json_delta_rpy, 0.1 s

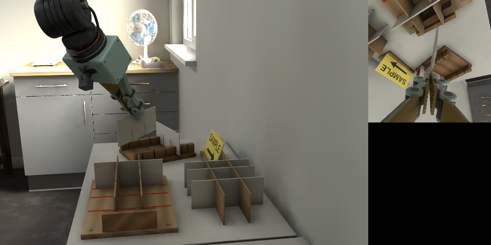R 767 269 189, 41 53 -74, -79 61 1, 2. Base. Camera 757 -773 433, 13 96 -26, 99 -13 -1

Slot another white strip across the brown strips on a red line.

{"arm": {"position": {"x": -2.5, "y": -12.5, "z": -0.1}, "rotation": {"roll": 0.0, "pitch": 0.0, "yaw": -4.6}, "grip": 0.00}}
